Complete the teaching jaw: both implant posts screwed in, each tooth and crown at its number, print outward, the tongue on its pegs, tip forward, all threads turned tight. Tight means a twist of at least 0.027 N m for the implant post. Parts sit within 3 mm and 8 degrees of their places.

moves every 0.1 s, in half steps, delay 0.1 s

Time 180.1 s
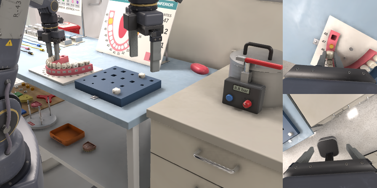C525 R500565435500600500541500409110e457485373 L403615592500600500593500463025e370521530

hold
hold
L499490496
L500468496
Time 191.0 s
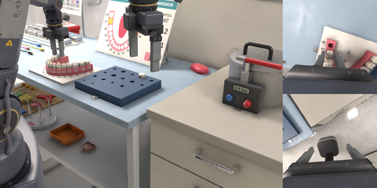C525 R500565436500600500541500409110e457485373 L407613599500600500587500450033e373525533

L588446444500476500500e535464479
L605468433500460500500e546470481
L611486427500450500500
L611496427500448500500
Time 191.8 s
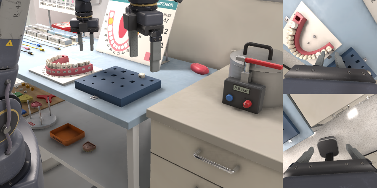C525 R500565436500600500541500409110e457485373 L446600575500600500600500503033e392515525

L610498429499448498500
L612498429500448500500e575520479
L610498429500448500500
L611498427500446500500
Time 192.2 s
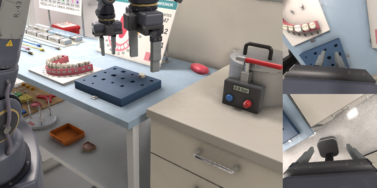C525 R500565435500600500541500409110e457485373 L470600560500600500592500539033e407517520

L610506429502450499500
L605522431502456499500
L586540445499468498500
L554558463499482498500
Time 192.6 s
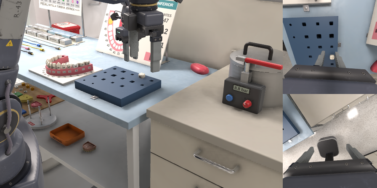C525 R501565435500600500541500409110e457485373 L490601548499600500575500566033e424524513

L527566481
L507556495
L500538500
L498516501
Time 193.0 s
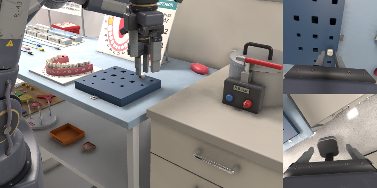C525 R501565435500600501541501409110e457485373 L500615541500600500567500574033e432532511

hold
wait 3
L497498499
L496498500
L496498500500498500500
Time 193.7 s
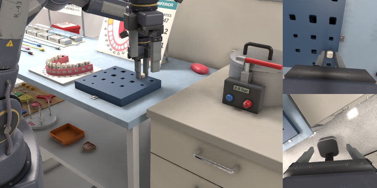C525 R501565435500600501541501409110e457485373 L500617542500600500567500574033e432533511

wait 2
L499498498
L501498497500500500467
hold
L499498498
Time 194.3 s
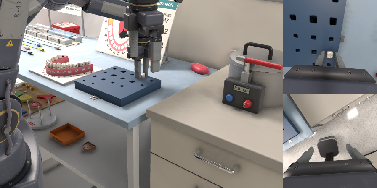C525 R501565435500600501541501409110e457485373 L500617542500600500566500575033e432533511

hold
hold
hold
L497494499
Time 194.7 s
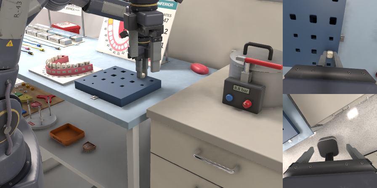C525 R501565435500600501541501409110e457485373 L500617542500600500566500575022e432533511

L497470499
L494440500500502500500
L479414512500506500500
L457404527500514500500e457454512
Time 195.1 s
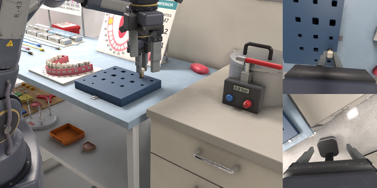C525 R501565435500600501541501409110e457485373 L500609542500600500567500574022e431530511

L430424547500528500500e438456527
L408454564500540500500
L398482570500548500500
L393492574500552500500
